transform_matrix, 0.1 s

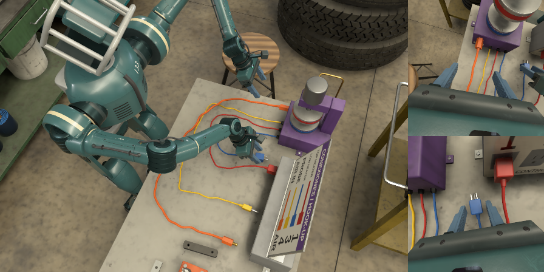R 560 114 34, 51 15 -84, 29 -96 0, 44. L 461 333 149, 53 7 -84, 14 -99 0, 80. Base. Camera 716 -506 1260, -27 42 -86, 88 47 -4
right matrix: 0.808 0.287 0.515 0.560 0.243 -0.958 0.153 0.114 0.537 0.002 -0.844 0.034; gripper: 0.044
left matrix: 0.836 0.139 0.530 0.461 0.118 -0.990 0.073 0.333 0.535 0.002 -0.845 0.149; gripper: 0.080
base: 0.000 0.000 0.000

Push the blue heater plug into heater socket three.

right matrix: 0.807 0.287 0.516 0.565 0.242 -0.958 0.154 0.115 0.539 0.001 -0.843 0.020; gripper: 0.004
